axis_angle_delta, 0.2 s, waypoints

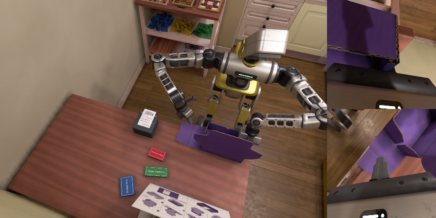R 397 -225 951, 7 47 -88, 52 73 43, 0. L 446 102 884, 50 -1 -87, 2 100 0, 9. Base. Camera 985 -155 2059, -48 -19 -86, -33 94 -3

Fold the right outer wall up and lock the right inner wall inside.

right position: -3.1 -8.3 -7.0; rotation: 0.82 -0.06 -0.57 21.2
left position: 0.0 0.0 -0.2; rotation: 0.87 0.36 -0.33 0.3; gripper: 0.0
base: 0.0 0.0 0.0
